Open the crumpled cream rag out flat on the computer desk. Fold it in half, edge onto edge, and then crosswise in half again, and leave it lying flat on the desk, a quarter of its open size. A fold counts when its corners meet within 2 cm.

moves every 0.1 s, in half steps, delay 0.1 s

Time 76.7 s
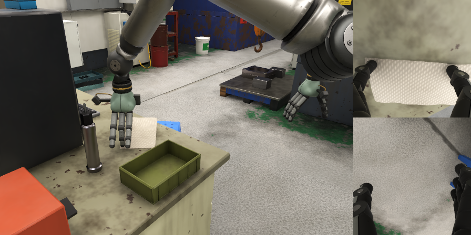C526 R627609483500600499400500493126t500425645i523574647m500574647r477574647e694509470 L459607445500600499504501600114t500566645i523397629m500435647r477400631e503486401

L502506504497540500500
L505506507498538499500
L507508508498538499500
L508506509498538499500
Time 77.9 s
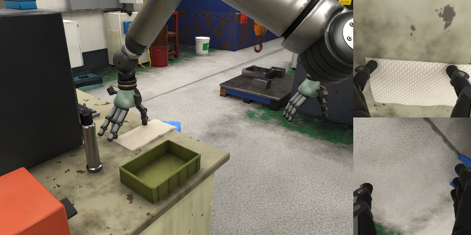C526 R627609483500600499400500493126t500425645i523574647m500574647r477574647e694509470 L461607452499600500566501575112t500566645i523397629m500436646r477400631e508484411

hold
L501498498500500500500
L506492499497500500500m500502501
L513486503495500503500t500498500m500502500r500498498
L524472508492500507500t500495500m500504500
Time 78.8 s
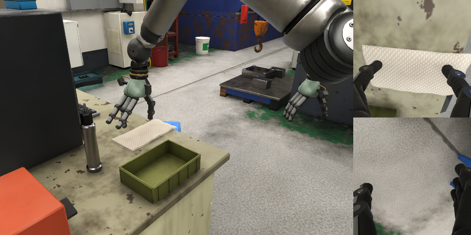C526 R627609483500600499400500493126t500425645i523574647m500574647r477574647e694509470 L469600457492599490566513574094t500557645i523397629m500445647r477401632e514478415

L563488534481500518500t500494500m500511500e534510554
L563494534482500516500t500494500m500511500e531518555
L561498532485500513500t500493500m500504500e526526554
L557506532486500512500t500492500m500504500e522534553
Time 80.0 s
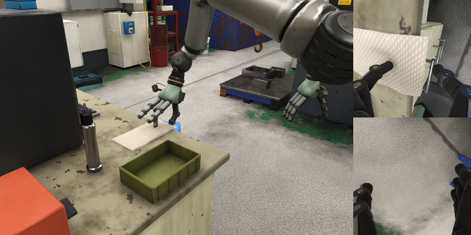C526 R627609483500600499400500493126t500425645i523574647m500574647r477574647e694509469 L488611467472590467560543567063t500542645i523397629m500461647r477399631e520495436

L488478483t500499500m500501499e491490485
L495470491t500493500i500502502m500508499r500499499
L500468497t500499500i500500501m500501500r500498498
L503478500t500497500
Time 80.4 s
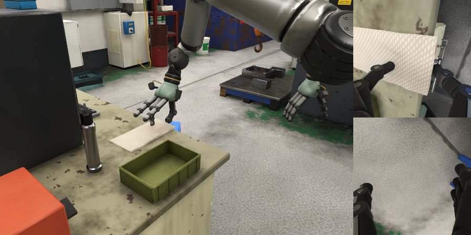C526 R627609483500600499400500493126t500425645i523574647m500574647r477574647e694509469 L486607465472590468561543567056t500540645i523398630m500466646r477399631e517493431

L501490498
hold
Li500499499
hold
Lt500501500m500498500
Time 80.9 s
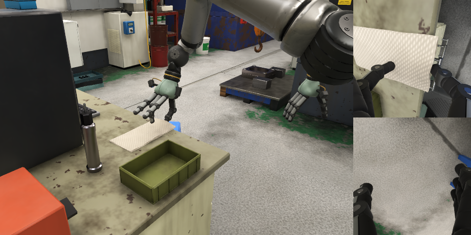C526 R627609483500600499400500493126t500425645i523574647m500574647r477574647e694509470 L485605465472590467560543567056t500538645i523399630m500464647r477399631e518492431

L503510500t500502500i500498498m500497500
L503522500502498501500m500497500
L504526501t500502500
L506520502503500500500
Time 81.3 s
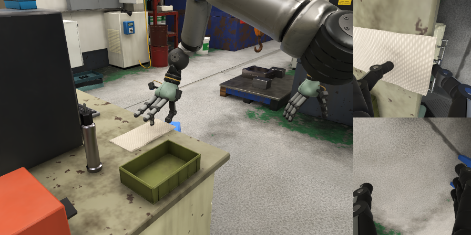C526 R627609483500600499400500493126t500425645i523574647m500574647r477574647e694509470 L486608465472590468560543568060t500540645i523399631m500462647r477399631e518493432

L509510507
L513502510
L514496511
L513492510
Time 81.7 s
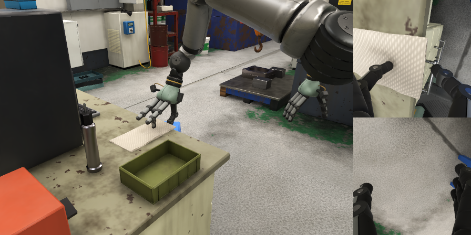C526 R627609483500600499400500493126t500425645i523574647m500574647r477574647e694509470 L487611467472591468560542568061t500540645i523399631m500461647r477399631e518495433

L506490502
L498488496
L490492487
L486494482t500498500i500498498m500502500r500498498
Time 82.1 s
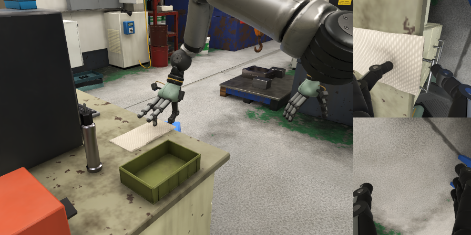C526 R627609483500600499400500493126t500425645i523574647m500574647r477574647e694509470 L488609467472591469560542568061t500540645i523399631m500461647r477399631e519494434

L490488484m500504500
L494480488t500492499i500501500m500512498r500500499
L498472493t500499500i500498498m500501500r500498498
L500470497t500499500i500496496r500496496
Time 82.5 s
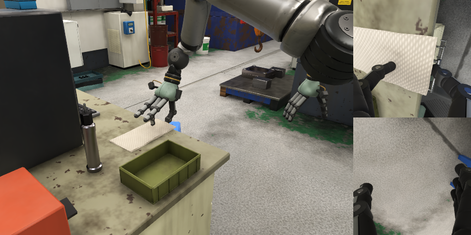C526 R627609483500600499400500493126t500425645i523574647m500574647r477574647e694509470 L486607465472591469560542568051t500537645i523401633m500468646r477401633e517493431

L503480500i500497498r500496496
Lt500501500i500497498
Li500497497r500496496
Lr500496496
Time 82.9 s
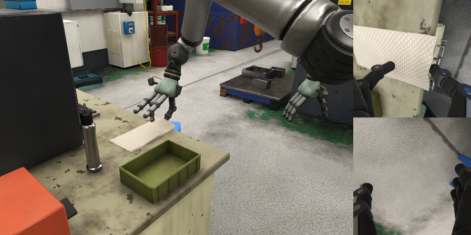C526 R627609483500600499400500493126t500425645i523574647m500574647r477574647e694509470 L486604465472591469560542568055t500537645i523399631m500464647r477402633e517490430

Lt500502500i500497498m500498500
L501506498t500505500i500496497m500495500
L500516497t500508500i500498498m500492500r500496496
L500522497
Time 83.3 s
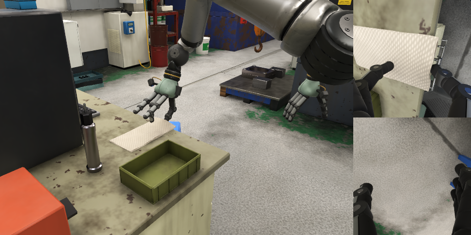C526 R627609483500600499400500493126t500425645i523574647m500574647r477574647e694509470 L485605465472591468560542568061t500540645i523397629m500461647r477402633e517491430

L501520496
L501518496i500498498
L501516496r500496496
L500510497
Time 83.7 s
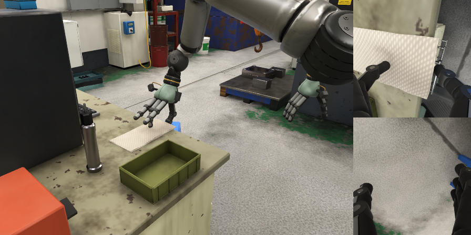C526 R627609483500600499400500493126t500425645i523574647m500574647r477574647e694509470 L485610464472591468560542568071t500545645i523400631m500456647r477402633e517494431

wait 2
Lr500496496
hold
L501500498
hold
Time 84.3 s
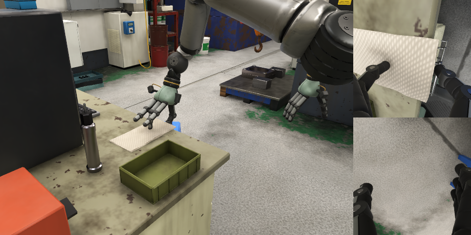C526 R627609483500600499400500493126t500425645i523574647m500574647r477574647e694509470 L485611464472591469560542568071t500545645i523400631m500456647r477402633e517495432

L501500498r500496496
L501500498
L502500497
hold
